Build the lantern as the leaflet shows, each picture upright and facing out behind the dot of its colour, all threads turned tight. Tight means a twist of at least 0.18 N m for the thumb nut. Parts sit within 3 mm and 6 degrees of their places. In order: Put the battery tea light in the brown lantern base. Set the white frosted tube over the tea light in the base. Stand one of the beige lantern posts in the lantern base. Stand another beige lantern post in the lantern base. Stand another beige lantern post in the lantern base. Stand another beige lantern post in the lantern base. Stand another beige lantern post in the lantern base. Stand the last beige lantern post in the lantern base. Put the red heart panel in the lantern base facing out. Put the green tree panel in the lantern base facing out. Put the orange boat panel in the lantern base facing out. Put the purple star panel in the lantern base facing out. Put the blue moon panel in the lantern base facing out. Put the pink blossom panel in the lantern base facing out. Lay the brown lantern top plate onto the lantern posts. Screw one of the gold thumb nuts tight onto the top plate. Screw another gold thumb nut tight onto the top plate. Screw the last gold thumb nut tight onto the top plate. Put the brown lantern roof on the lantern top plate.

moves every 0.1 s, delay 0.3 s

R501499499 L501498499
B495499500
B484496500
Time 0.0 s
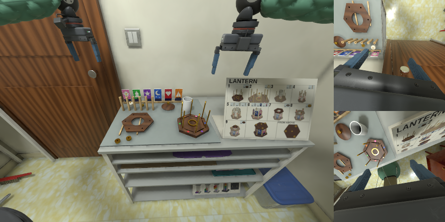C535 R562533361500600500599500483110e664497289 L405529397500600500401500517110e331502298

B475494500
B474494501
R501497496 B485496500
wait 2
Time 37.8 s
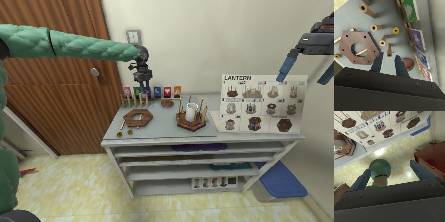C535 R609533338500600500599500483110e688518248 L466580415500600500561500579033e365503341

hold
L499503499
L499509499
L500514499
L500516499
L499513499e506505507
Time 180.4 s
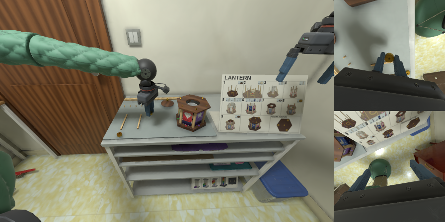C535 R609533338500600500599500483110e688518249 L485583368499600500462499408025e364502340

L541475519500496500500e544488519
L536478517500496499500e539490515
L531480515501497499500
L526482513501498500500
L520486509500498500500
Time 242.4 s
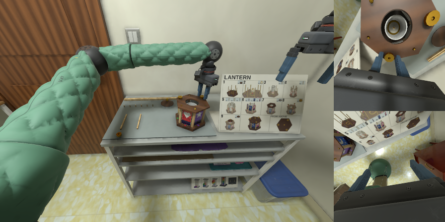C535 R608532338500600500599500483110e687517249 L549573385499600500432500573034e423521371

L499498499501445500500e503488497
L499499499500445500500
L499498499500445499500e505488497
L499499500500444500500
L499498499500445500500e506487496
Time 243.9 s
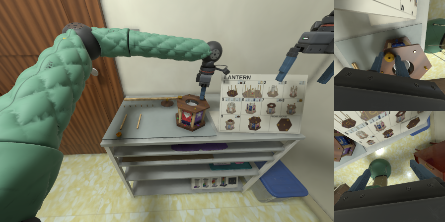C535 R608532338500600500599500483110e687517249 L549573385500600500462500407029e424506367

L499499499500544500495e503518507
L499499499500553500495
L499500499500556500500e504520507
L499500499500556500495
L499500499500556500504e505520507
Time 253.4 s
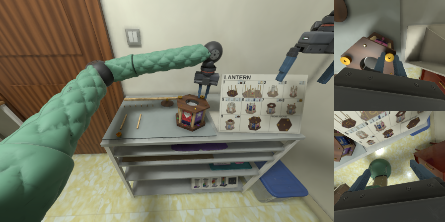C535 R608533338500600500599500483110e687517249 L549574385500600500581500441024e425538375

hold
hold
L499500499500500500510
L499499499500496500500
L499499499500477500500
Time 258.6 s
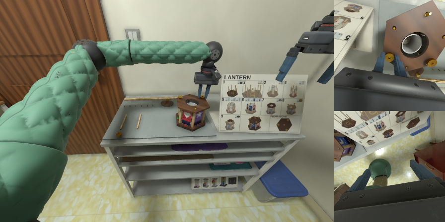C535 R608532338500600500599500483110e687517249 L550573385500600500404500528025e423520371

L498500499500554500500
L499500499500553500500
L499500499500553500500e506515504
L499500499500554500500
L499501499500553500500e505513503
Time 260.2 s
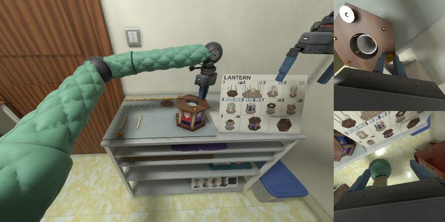C535 R608533338500600500599500483110e687517249 L550574385500600500580500560024e424533374

L499503499500512500500
L499503499500512500500
L499503499500511500500
L499503499500508500500
L499503499500505500500
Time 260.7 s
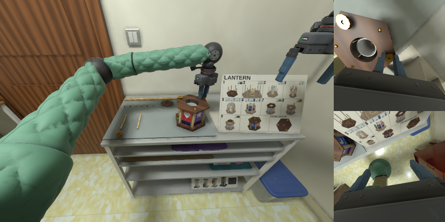C535 R608533338500600500599500483110e687517249 L550574385500600500591500542023e425534374

L499499499500499500500
hold
hold
hold
hold
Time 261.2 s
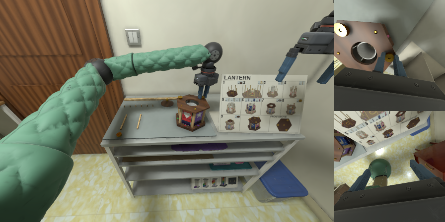C535 R608533338500600500599500483110e687517249 L550574385500600500593500536023e425535374

L499500499
L499502499500501500500
L499502499500507500500
L499502499500513500500
L499502499500511500500
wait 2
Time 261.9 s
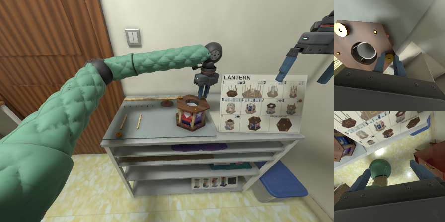C535 R608533338500600500599500483110e687517249 L550574385500600500596500528023e425535375

L499500499
L499499499
L499498499
hold
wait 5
L499498499500500500519
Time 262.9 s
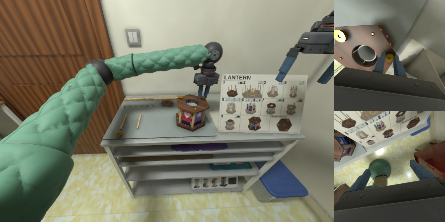C535 R608533337500600500599500483110e687517249 L550574385500600500597500524023e425536374

hold
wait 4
L499494499
L499486499
L498473499500496500500e506488499
L496457498500490500500e505479497
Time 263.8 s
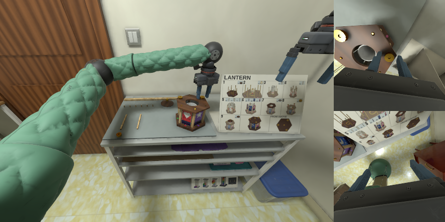C535 R608533338500600500599500483110e687517249 L550574385499600500597501524042e425535374

L484460493500486499500e491480495
L463483486500484499500e468494494
L447504483500483500500e454506493
L444515482500484500500e450512491
L444520481500484500500e447513488
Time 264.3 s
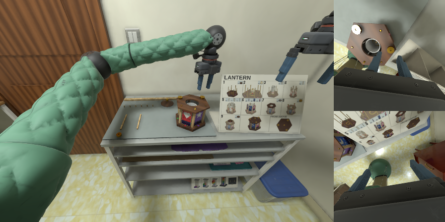C535 R608533337500600500599500483110e687517249 L541558382500600500591500542042e417527372

L446521480500485500500
L446521480499485500500
L445521480499485500500
L445520481500486501500e449513477
L444520481500486501500e449511473
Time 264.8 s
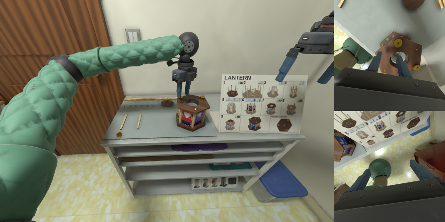C535 R609533338500600500599500483110e688518249 L512569372501600500574499567042e387533364

L445520481499486500500e449516470
L445520481499485500500e451517467
L446520481500485500500e451515463
L447519481500486500500e451514459
L446520481499486500500e453515455
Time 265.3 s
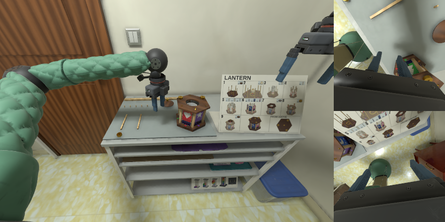C535 R609533338500600500599500483110e688518249 L485580363500600500555500584042e358540347

L446520481499486500500
L448519482500486501500
L454516484500487501500
L464516487500489500500
L473518490500491500500
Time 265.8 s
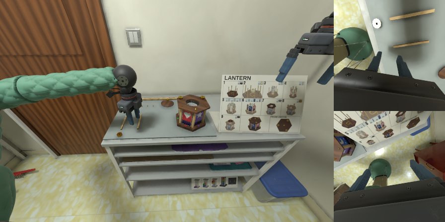C535 R609533338500600500599500483110e689518249 L456591353501600500529500596042e331548320

L485516495500493500500
L494512497500496501500
L499507499500498501500
L500502499
hold
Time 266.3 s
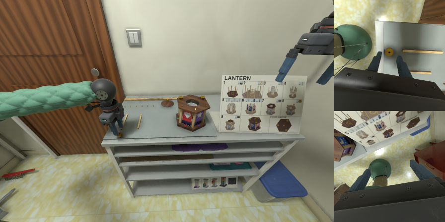C535 R609533338500600500599500483110e689518249 L441601348500600500512500599042e322552306

hold
hold
R500499499
hold
hold
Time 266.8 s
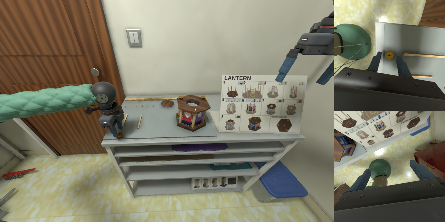C535 R609533338500600500599500483110e689518249 L441602348500600500511500599042e322553306

hold
hold
L501499499
hold
hold
L500499500
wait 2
L500504499
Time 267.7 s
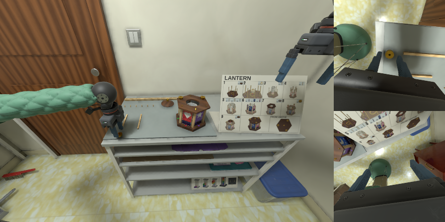C535 R609533338500600500599500483110e689518249 L441602348500600500511500599042e322553306

L500509499
L500510499
L500508499
L499505499
hold
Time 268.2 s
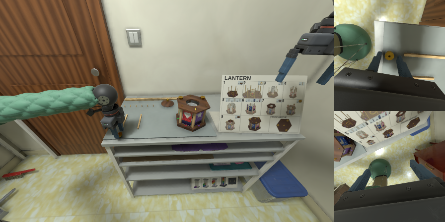C535 R609533338500600500599500483110e689518249 L441606348500600500511500599042e322554306

hold
hold
L500498499500500500479
hold
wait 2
L503497500500498500500
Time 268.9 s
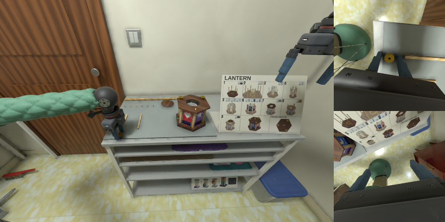C535 R609533338500600500599500483110e689518249 L441607348500600500511500599026e322554306

L509493501500493500495e507496513
L520487502500484500500e515493526
Re499500503 L535481503500472500500e526491542
L546477505500464500500e535488552
L551475506500460500500
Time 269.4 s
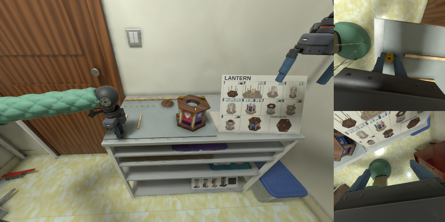C535 R609533338500600500599500483110e689518249 L445605349500600500498500600025e325553311

L551474505500458499500
L552474504500457499500
L553474505500456500500e552479547
L553473506500456500500e553476542
L555473505501455499500e555476538
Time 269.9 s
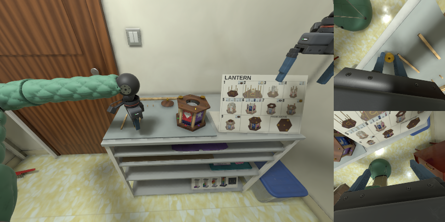C535 R609533338500600500599500483110e688517249 L472591352500600500430500571025e348544339

L553474505501456499500e553477532
L552473506500456499500e553474527
L551474505500457499500
L549475505500458500500
L546477505500461500500
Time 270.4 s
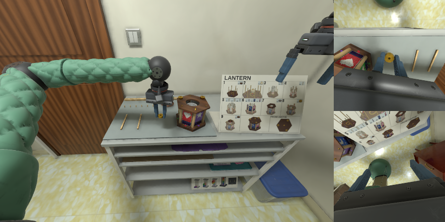C535 R609533338500600500599500483110e688518249 L500579355499600500400499503025e377529358

L542479504501465499500
L536481504501469499500e538479507
L529484503500474499500e531482504
L522487502500480499500
L515492501501486500500
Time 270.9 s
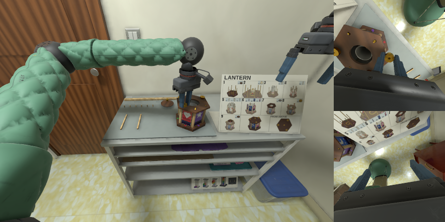C535 R609533338500600500599500483110e688517249 L527566358499600500428499431025e401515365

L507499500500492500500
L501503499500496500500
hold
hold
hold
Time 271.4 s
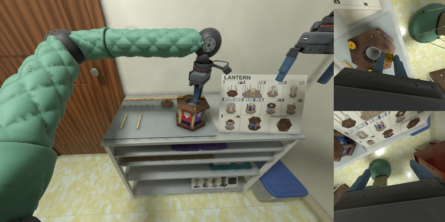C535 R608533338500600500599500483110e687517249 L535563359499600500445499416025e409510365

hold
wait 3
L498499499
hold
hold
hold
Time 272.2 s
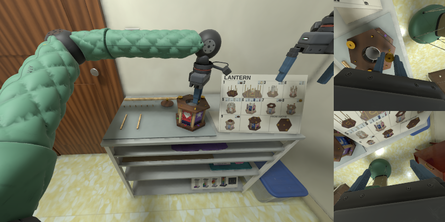C535 R608533338500600500599500483110e688517249 L534564359499600500446500416025e409511365

L498506499
L498513499
L499515499
L499512499
L499508499
L499504499
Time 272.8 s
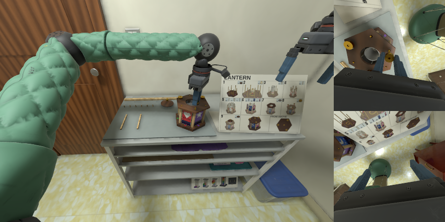C535 R608533338500600500599500483110e688517249 L534568359499600500446499416025e408513366

L499503499
L499503499
hold
hold
L499502499
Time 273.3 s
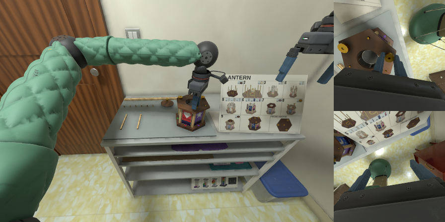C535 R608532338500600500599500483110e688517249 L534571359499600500446500416025e408515367

hold
L499501499
L499495499
L499489499
L499483499
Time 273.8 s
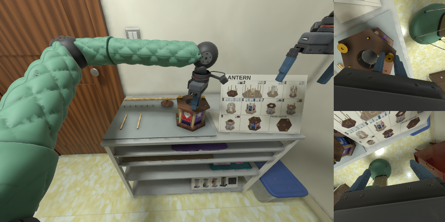C535 R608533338500600500599500483110e688517249 L534572359499600500446500416025e409515367

L499480499
L499483499
L499489499
hold
L499498499
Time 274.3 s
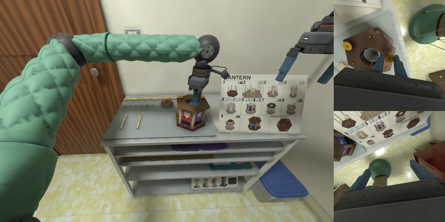C535 R608532338500600500599500483110e688517249 L534565359499600500446500416025e408512366

hold
hold
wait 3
L499506500e502504502
L500514500e503506503
L500515499e503511505
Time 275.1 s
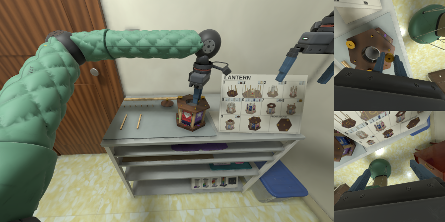C535 R608533338500600500599500483110e688517249 L534563359499600500446500416025e408511366

L499512499e503512505
L499508499e502507503
L499505499
L499503499
L499502499
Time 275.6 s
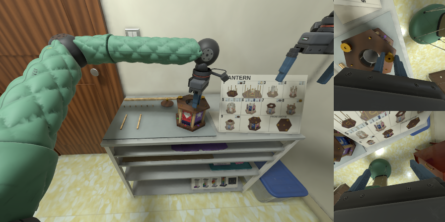C535 R608533338500600500599500483110e688517249 L535571359499600500446500416025e409514367

L499501499
hold
hold
hold
L499500499500500499500
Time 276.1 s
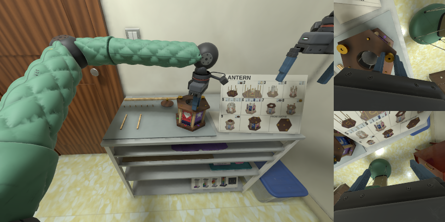C535 R608533338500600500599500483110e688517249 L535573359499600500446500416025e409515367

L499502499
hold
L499499500500504500500
L499499499500523500500
L499499499500544500500
L499499499500554500500e503518506
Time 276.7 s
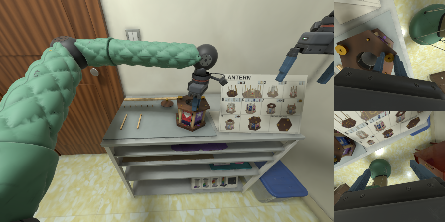C535 R608533338500600500599500483110e688517249 L535573359500600500445500416025e408516367

L499499499500555500500
L499499499500555500500
L499499499500555499500e503519505
L498499499500555499500
L498499499500555500500
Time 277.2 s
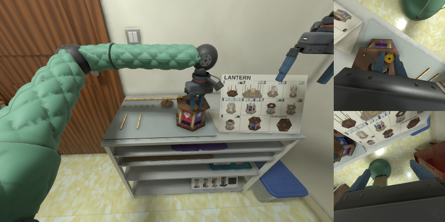C535 R608533338500600500599500483110e688517249 L534573359500600500401500487025e409524370

L498499499500555500500e505516504
L498500499500556500500
L498500499500555500500
L498500499500556500500e505514503
L498500499500556500500
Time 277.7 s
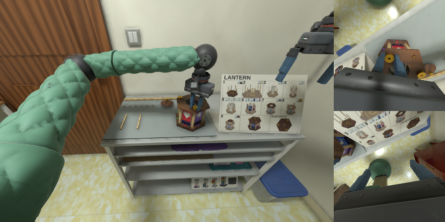C535 R608533338500600500599500483110e687517249 L534574359500600500448500586025e409532371

L498500499500555500500
L498500500500555500500
L498500500501556500500e505515503
L498500500501556500500
L498500500500555500500e505513502
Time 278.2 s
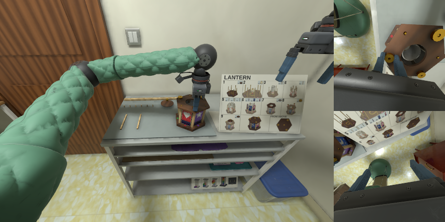C535 R608532338500600500599500483110e687517249 L534573359500600499549500587025e410539373

L499500500500555501500
L499500500501556501500
L499500500501556500500e503512502
L499500500500556500500
L499500499500555500500
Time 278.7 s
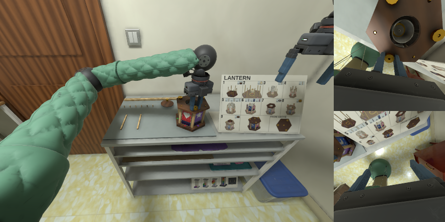C535 R608533338500600500599500483110e688517249 L534574359500600500599500511025e412546374

L499500499500556500500e506511501
L499500499500555500500
L499500499500551500500
L499500500500532500500
L498500500500512500500
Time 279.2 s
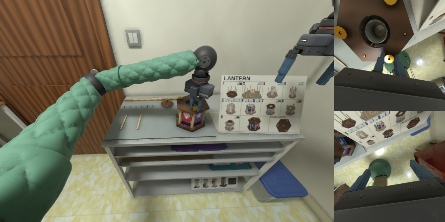C535 R608532338500600500599500483110e687517249 L534573359500600500550500413025e413550374

hold
hold
L499500500e498494500
Le499487499
hold
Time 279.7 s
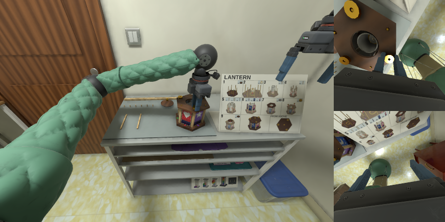C535 R608532338500600500599500483110e687517249 L535573359500600500522500403024e414552374

hold
hold
hold
hold
L498497499501499500510e499496500
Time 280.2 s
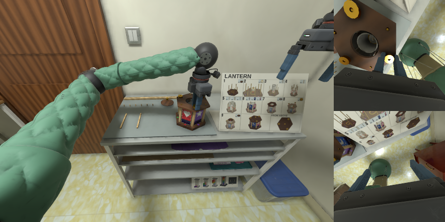C535 R608531338500600500599500483110e687516249 L535572359500600500522500403024e413547374

L498495499501496500509e497483498
L498495499500480500500e495476497
L498497499500463500500e497484498
L499497499501453500500
L499499499500448500500e500492499
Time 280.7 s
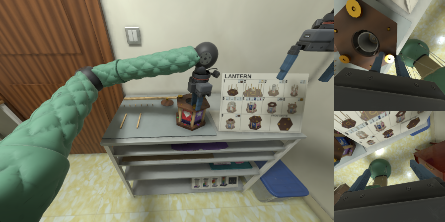C535 R608531338500600500599500483110e687516249 L534571359500600500535500406033e412540373

L499499499500446499500
L499499500500444500500e499489498
L499498499500445500500
L499498499500445500500e500488498
L499498499500445500500
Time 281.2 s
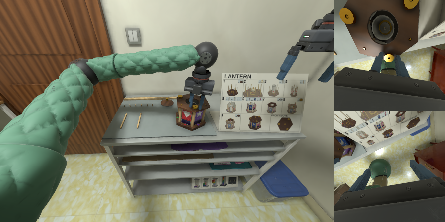C535 R608531338500600500599500483110e687516249 L534572359500600500597500477033e410533371

L499498499500444500500
L499499499500445500500e501489498
L498499500500444500500
L499498499500445500500e501486497
L499499499500445500500
